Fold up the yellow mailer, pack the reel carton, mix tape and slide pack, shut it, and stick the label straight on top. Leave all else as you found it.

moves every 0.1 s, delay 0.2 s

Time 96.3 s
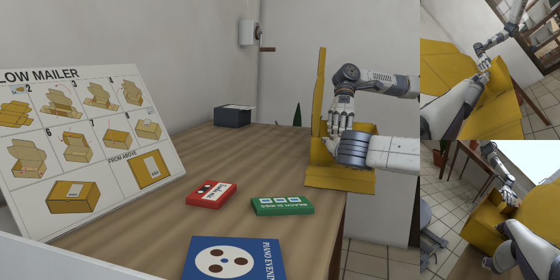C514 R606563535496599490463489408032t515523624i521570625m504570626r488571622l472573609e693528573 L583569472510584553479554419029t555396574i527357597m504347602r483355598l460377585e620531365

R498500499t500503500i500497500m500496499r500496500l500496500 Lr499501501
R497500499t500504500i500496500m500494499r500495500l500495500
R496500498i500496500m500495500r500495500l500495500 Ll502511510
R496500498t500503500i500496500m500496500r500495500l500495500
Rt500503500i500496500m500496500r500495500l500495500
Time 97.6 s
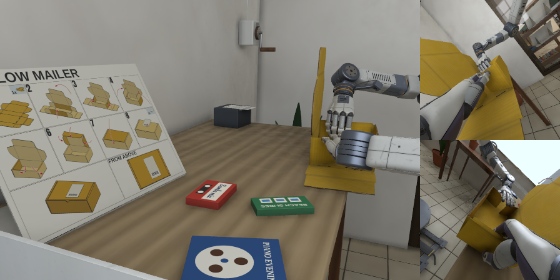C514 R605562534496599490463489408008t515533624i521556626m504555626r487555622l472556609e692527572 L583570472510584553479554419029t555396574i527357597m504347602r482355597l460377585e620532365

Rt500509498i500497499m500497499r500498499l501499500 Ll502511510
Rt502522492i499490495m500493497r500498499l501498499 Lr500501502
R499502502499500500500t504533486i499484492m500490496r501496499l501498499
R499501502497500501500t504534484i499482491m501490495r501495498l501497499
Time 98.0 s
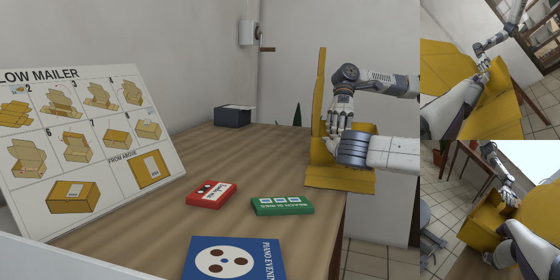C514 R605562534496599490464489408006t515534624i521554626m504555625r487555621l472556609e692527572 L583570472510584553479554419029t555396574i527357597m504347602r482355597l460377585e620532365

R500501503496500501500m501490495l501498499 Lr500499500
R500501503495501502500i498482491 Lr500500501
R499500504495501502500i503481491 Lr500501502
R500500504495501502500 Lr500501501
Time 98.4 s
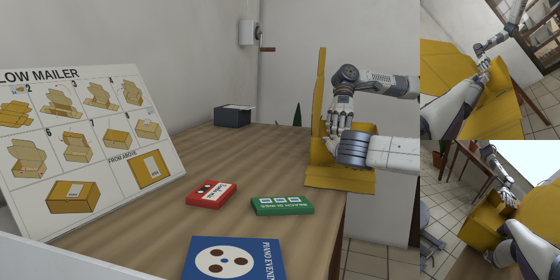C514 R606563534495599487464486408003t515536624i516554625m504554625r487555621l472556609e693528572 L583569472510584553479554419029t555396574i527357597m504347602r482354597l460377585e620532365

R500500503496501501500i497482492l500497499
Lr499501501
R499500502 Lr499502502
Lr499501501
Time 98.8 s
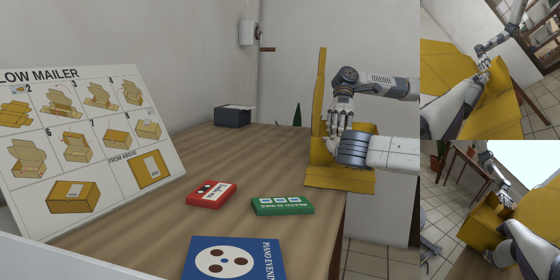C514 R606562535492598481464480409003t516536624i523554626m504554625r488555622l473557609e694530572 L583569472510584553479554419029t555396574i527357597m504347602r483355597l460378585e620532365

Lr498502502
Lr498501500
Lr498502501
Lr498500500l501510510
R499502501501501500500
R499504501503501499500 Lr498501499
R498506500504501498500 Lr498501499
R498508499505501498500 Lr498501500l501510509
